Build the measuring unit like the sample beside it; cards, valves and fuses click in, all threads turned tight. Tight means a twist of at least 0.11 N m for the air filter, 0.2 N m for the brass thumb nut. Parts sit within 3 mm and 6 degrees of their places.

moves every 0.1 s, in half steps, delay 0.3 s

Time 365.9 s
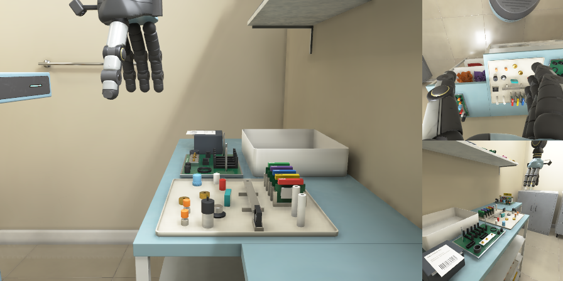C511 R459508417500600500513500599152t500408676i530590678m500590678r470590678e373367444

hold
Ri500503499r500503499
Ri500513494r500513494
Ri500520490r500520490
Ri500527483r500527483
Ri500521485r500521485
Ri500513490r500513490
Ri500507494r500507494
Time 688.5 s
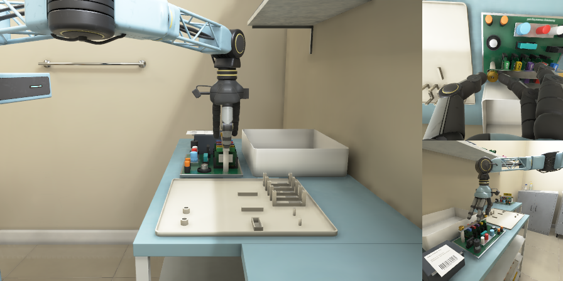C511 R510553511500600500496500600023t500476676i530595677m500522678r470608671e438472422

R500500500500418500500t500496499i500507497m500503500r500504497
R500502500500418498500t500498500i500517491m500501500r500508495e500508498
R500500500500418498500i500522486r500506496
R498500500500418500500i500519487r500511491
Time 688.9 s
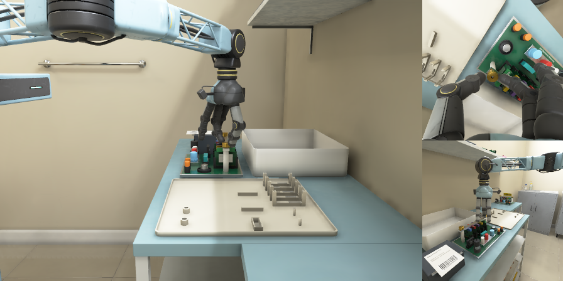C511 R510553511500600500433500574031t500472675i530596676m500526678r470608670e438473422

R500500500500418500500i500513490r500509492e500502500
R500500500500418500500i500507494r500509492
R500500500500418500500i500503497r500506495e500504500
R500498500500418500500i500505496
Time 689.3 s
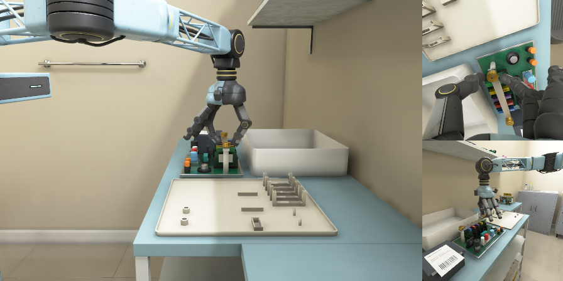C511 R510553511501600500404501529032t500471676i530619662m500526678r470617664e438473421

R500500500500418500500i500505496e500504500
R500498500500418500500
R500500500500418500500e500508498
R500500500500418498500
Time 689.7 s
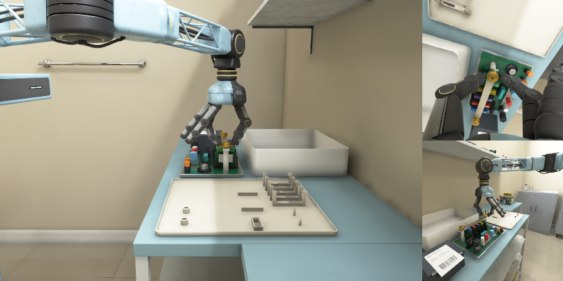C511 R510553511501600500408501461032t500471676i530624658m500526678r470625657e438474421

R500502498500418498500
R498502498500418500500i500502498e500506500
R500498500500418500500
R500498500500418500500
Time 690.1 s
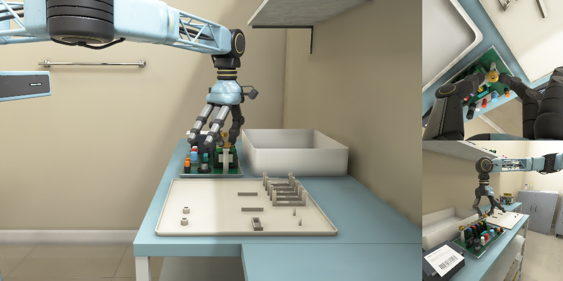C511 R510553511501600500448501415032t500471676i530623658m500526678r470625657e438474421

R500496500500422500500e500500500
R500500500500428500500
R500502500500442500500
R500500500500470500500
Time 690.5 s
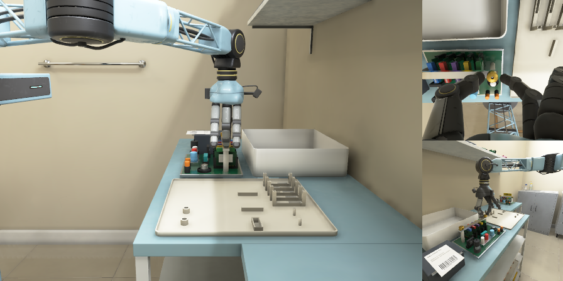C511 R510553511500600500499500400032t500471676i530623659m500526678r470625657e438475421

R500498500500492500500
hold
hold
R498502500500504500500t500503500i500502498m500498500
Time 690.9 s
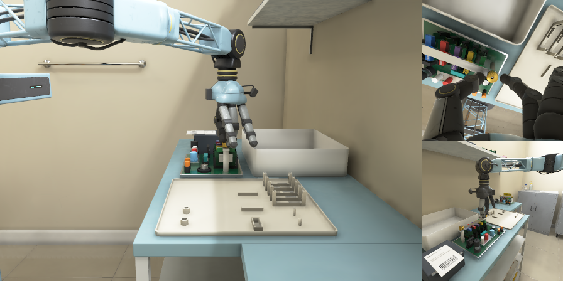C511 R510553511500600500532500405032t500471676i530623659m500526678r470625657e438475421

R498504500500506500500t500505500m500496500
Rm500496500
Rt500505500m500496500
Rt500505500m500496500
R500500500500504500500t500501500m500499500
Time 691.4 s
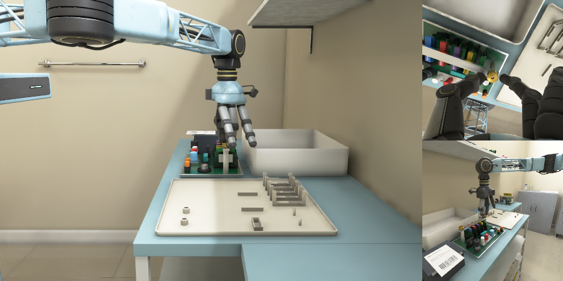C511 R510553511500600500530500405028t500473676i530622659m500524678r470625657e438475421

R500500500500526500500t500504499i500501499m500494498r500498502e500506500
R500500500500550500500t500508497i500498502m500487495r500494505
R500500500500568500500t500511495i500494505m500482493r500493506
R500500500500578500500i500492506m500483494r500492506
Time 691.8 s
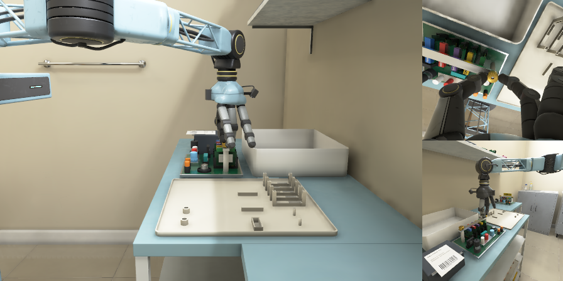C511 R510553511500600500522500402022t500476676i530622660m500522678r470624657e438475421

R500500500500582500500t500511496i500492506m500483494r500492506
R500498500500582500500i500494504r500492506e500510498
R500498500500582500500i500498501r500492505
R500500500500584500500r500492505
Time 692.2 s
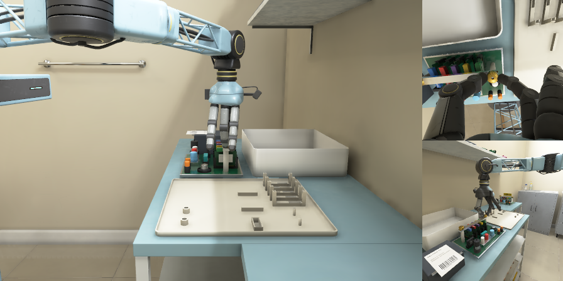C511 R510554511500600500467500406020t500477675i530611668m500520677r470615665e438474421

R500500500500584500500i500503498r500492505
R500498500500582500500r500492505e500502500
R500498500500582500500
R500500500500582500500
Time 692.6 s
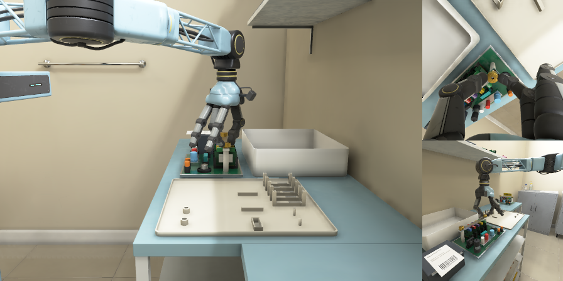C511 R510554511501600500418501443020t500477675i530604673m500520678r470605671e438474421

R500500500500582500500e500498500
R500500500500582500500
R500500500500582500500
R500498500500582500500e500500500
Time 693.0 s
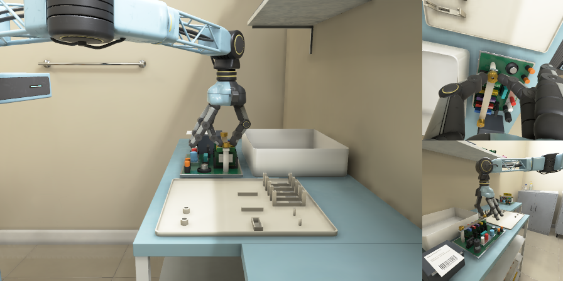C511 R510554511501600500400501493020t500477675i530605672m500520678r470600675e438474421

R500500500500582500500
R500500500500582500500
R500498500500582500500e500496502
R500500500500582500500
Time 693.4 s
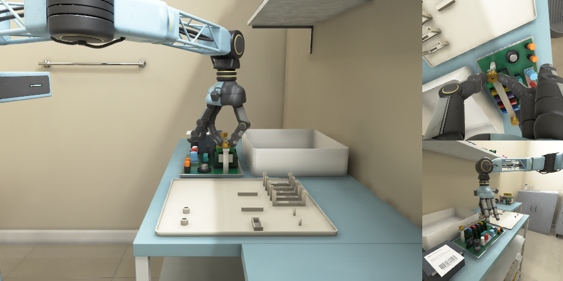C511 R510554511501600500419501558020t500477675i530605672m500520678r470600675e438474421

R500500500500582500500e500502500
R500500500500584500500
R500500500500580502500
R500500500500574502500e500502500
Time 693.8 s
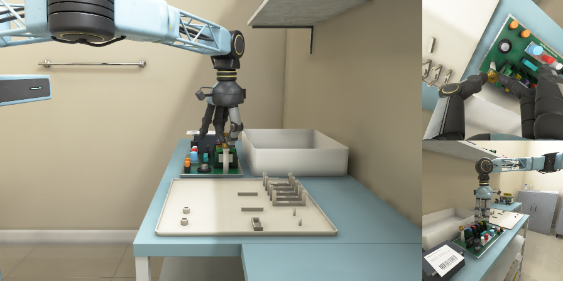C511 R510554511501600499467501595020t500477675i530605672m500520678r470599675e438473422

R500500500500558500500
R500500500500530500500
R500500500500508500500
hold
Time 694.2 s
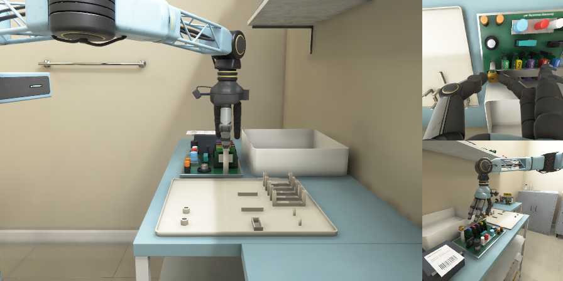C511 R510554511500600499517501599020t500477675i530605672m500520678r470599675e439473422

hold
R500500500500498500500t500507498i500502499m500489496
R500498500500492500500t500501500i500501500m500498500
R500496500500472500500t500499500m500501500
R500496500500450500500
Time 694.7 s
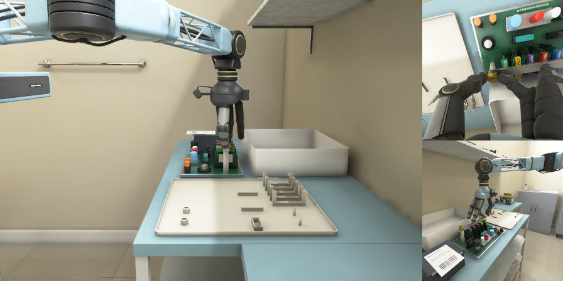C511 R510554511500600499524501597020t500477675i530605672m500520678r470599675e439473422

R498496500500432500500t500499499m500500499e500504500
R498498500500422500500m500501500
R500500500500418500500t500496500i500502499m500504500r500502499
R500498500500418498500e500500500
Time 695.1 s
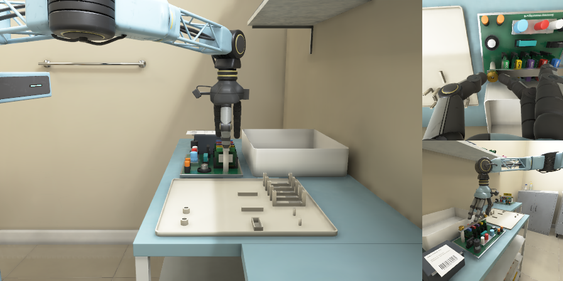C511 R510553511500600499504501600023t500476676i530605672m500522678r470599675e439472422

R500500500500418500500i500507495r500509495
R500500500500418500500i500512491r500513491
R500500500500418500500i500513490r500517488e500508498
R500500500500418500500i500511492r500515489
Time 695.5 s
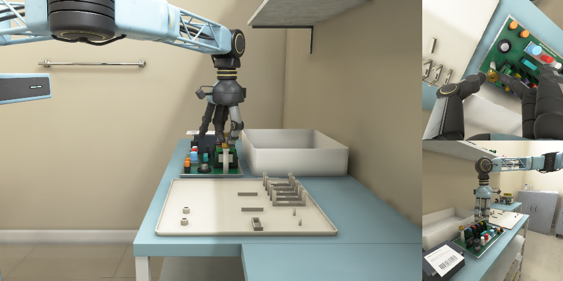C511 R510553511501600499441501580030t500473675i530607671m500526678r470601674e438473422

R500500500500418500500i500507494r500511492
R500500500500418500500i500504496r500506495
R500500500500418500500i500503497e497506495
R500500500500418500500i500505496
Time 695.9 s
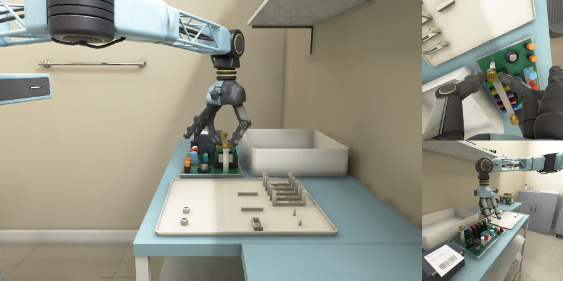C511 R510553511501600499408501538031t500472675i530620661m500526678r470618662e438474422

R500500500500418500500i500503497r500501499
R500500500500418500500i500503497e500504500
R500498500500418500500
R500500498500418500500
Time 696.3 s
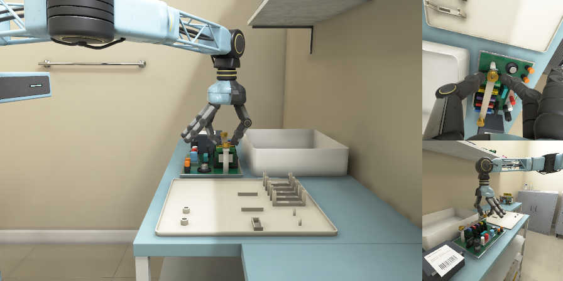C511 R510553511501600500403501477031t500472675i530622660m500526678r470624658e438474421

R500498500500418500500r500502498e497502497
R500500500502418500500
R500500500500418500500
R500498498500418500500e500504498
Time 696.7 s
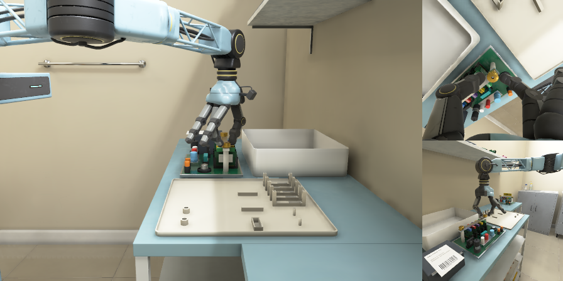C511 R510553511500600500440500420031t500472675i530624657m500526678r470623659e438474421

R500500500500420500500
R500502500500426500500r500503497
R498502500500442500500e502506498
R500498500500470500500
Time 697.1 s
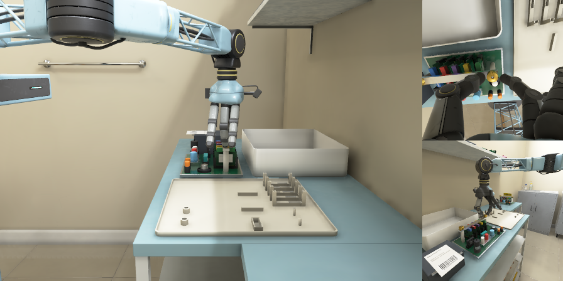C511 R510552511500600501497501400031t500472675i530624657m500526678r470623659e438475421

hold
R500498500
hold
hold
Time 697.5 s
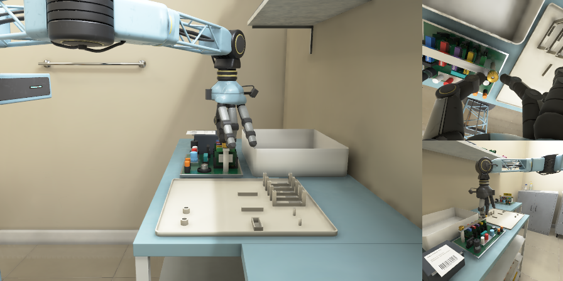C511 R510553511500600500531500405031t500472675i530624657m500526678r470622659e438476421

R500502500500504500500m500499500r500502498
R500502500500506500500t500503500m500496500
R500502500t500504500m500495500
Rm500495500
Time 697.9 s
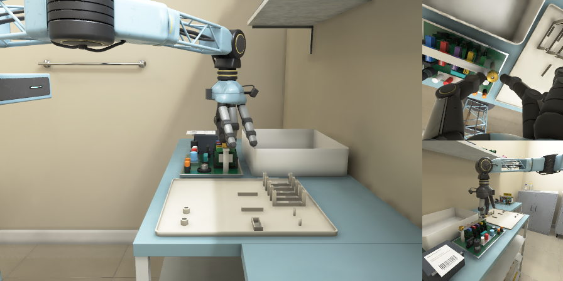C511 R510553511500600500531500405031t500472675i530624657m500526678r470622659e438476421

Rt500504500m500495500
R500500500500504500500t500504501m500499500
R500500500500526500500t500501500m500497499
R500500500500550500500t500505498i500496504m500490496r500501499
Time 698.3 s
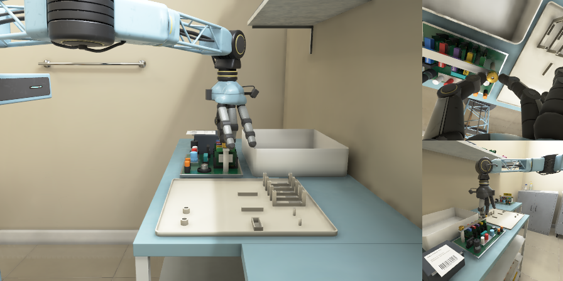C511 R510553511500600500528500404024t500475675i530624657m500522678r470621660e438476421

R500500498500568500500t500509496i500493506m500483493r500497503e497504495
R500500500500578500500t500510496i500493506m500482493r500493506
R500500500500582500500t500510496i500492506r500492506
R498500500500584498500i500492506r500492506e500496500
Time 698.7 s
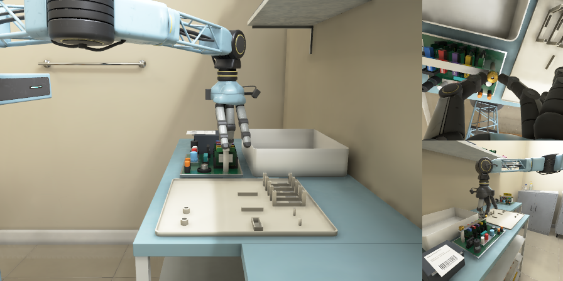C511 R510553511500600500503500400021t500477676i530623659m500521678r470621661e438476421

R500500500500584500500i500492506r500494505
R500498500500582500500i500492505r500494504e500502500
R500500500500582500500i500492505m500483494r500497502
R500500500500582500500
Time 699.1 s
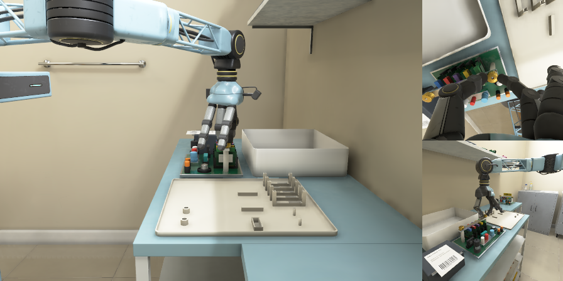C511 R510554511501600500452501413020t500477675i530614666m500520677r470613667e438475421

R500498502500582500500i500494504e503496505
R500500502500582500500
R500500500500582500500e500502500
R500498500500582500500i500500499
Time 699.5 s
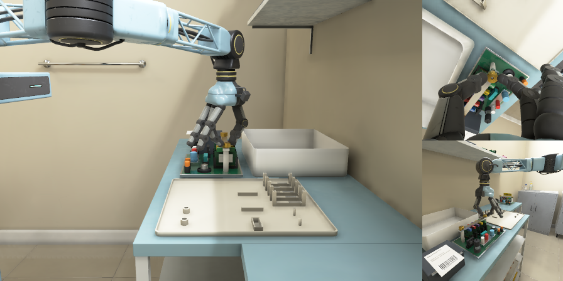C511 R510553511501600500407501464020t500477675i530604672m500520678r470605672e438475421

R500500500500582500500
R500500500500582500500i500500499e503498505
R502500500500582502500i500496502
R502500500500584502500i500494503e500504500
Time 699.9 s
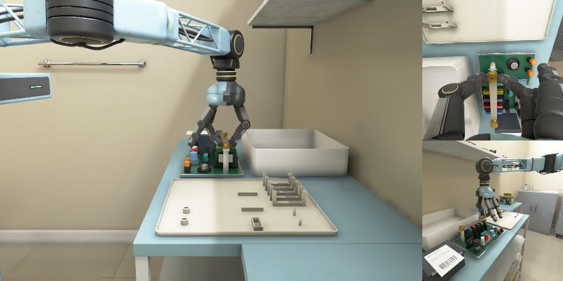C511 R510553511501600500401501517020t500477675i530601674m500520678r470605672e438474421

R500500500500584500500
R500500500500582500500
R500500500500582500500e500500500
R500500500500582500500
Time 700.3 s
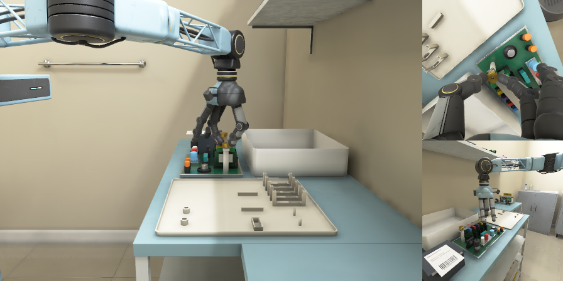C511 R510553511500600499436501577020t500477675i530597676m500520678r470605672e439474422

R500500500500580500500
R500500500500574500500e500500500
R500500500500558500500
R500500500500530500500
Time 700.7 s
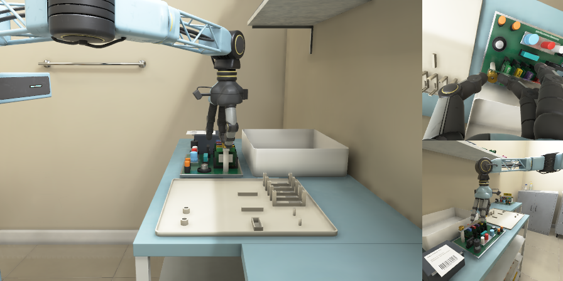C511 R510554511500600499492501600020t500477675i530595676m500520678r470605672e439473422

hold
hold
R500500500500498500500t500508498m500485495r500502499
R500500500500492500500t500504499m500494498r500501499
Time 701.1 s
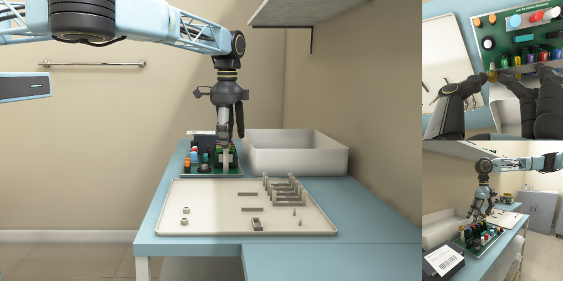C511 R510554511500600499526501597019t500477675i530595676m500520678r470605672e439473422

R500498500500472500500t500499500m500501500r500499500
R500496498500448500500r500499500
R500496500500430500500r500498502e497502497
R500498500500422500500t500499500m500500499r500497502
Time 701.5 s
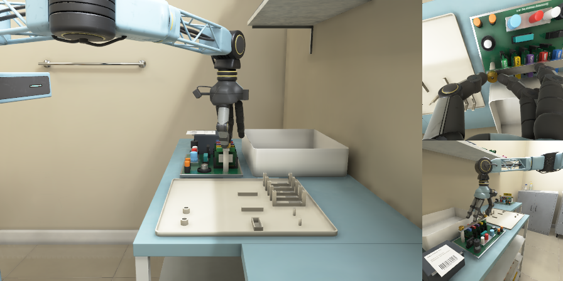C511 R510553511500600499521501598021t500477675i530595676m500520678r470606672e439473422

R500500500500420500500t500497500m500502500
R500498500500418500500t500496500m500503500r500500501e497504495
R500500498500418500500t500498500i500504498m500503500r500503498
R500500500500418500500t500499500i500516491m500503500r500513491
